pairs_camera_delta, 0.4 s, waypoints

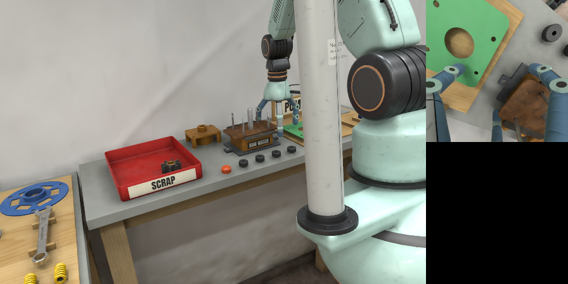R 214 -55 1052, 9 92 37, -91 23 -34, 118, tips 0 -67 146, 58 33 147, -58 34 147. Base. Camera 408, -9 -92 -38

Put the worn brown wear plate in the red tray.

grip=-25 thumb thumb_x=+0 thumb_y=+13 thumb_z=+0 index index_x=-11 index_y=-6 index_z=+0 middle middle_x=+11 middle_y=-6 middle_z=+0 | base forward=+0 left=+0 turn_left=+0.0
